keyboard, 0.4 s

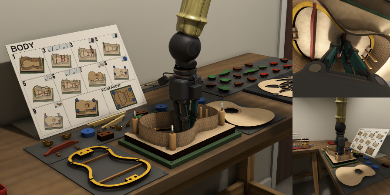R 93 517 1229, 0 100 1, 75 -1 66, 13. Base. Camera 1437, -1 33 94, 100 4 0

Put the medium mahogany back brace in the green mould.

> r11 s1
